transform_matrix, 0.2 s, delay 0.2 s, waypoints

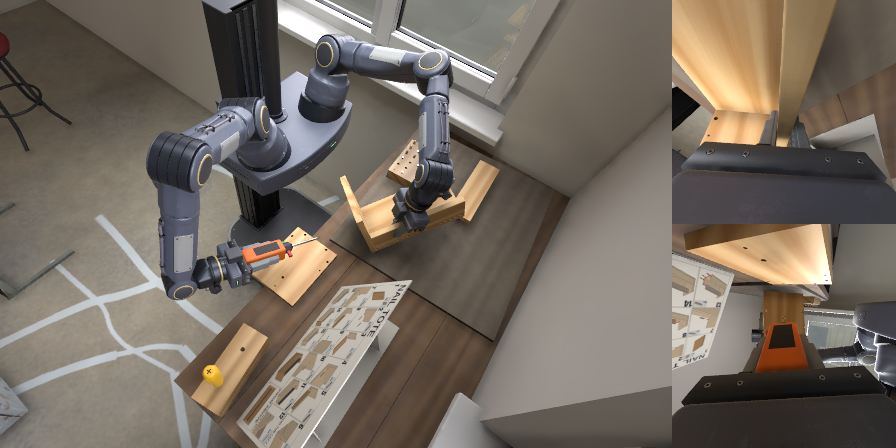R 312 -388 121, 41 89 -18, -91 39 -16, 42. L 527 -111 117, -11 -16 -98, 80 -59 1, 16. Base. Camera 653 -681 970, -26 47 -84, 79 60 9
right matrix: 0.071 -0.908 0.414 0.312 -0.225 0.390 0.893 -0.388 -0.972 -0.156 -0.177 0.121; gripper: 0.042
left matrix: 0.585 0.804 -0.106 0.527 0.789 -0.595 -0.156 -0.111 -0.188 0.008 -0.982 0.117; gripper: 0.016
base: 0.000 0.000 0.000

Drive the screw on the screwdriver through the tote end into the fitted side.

right matrix: 0.277 -0.944 0.181 0.253 -0.529 0.007 0.848 -0.416 -0.802 -0.331 -0.497 0.184; gripper: 0.032
left matrix: 0.649 0.753 0.103 0.531 0.743 -0.658 0.125 -0.110 0.162 -0.004 -0.987 0.134; gripper: 0.000
base: 0.000 0.001 0.001
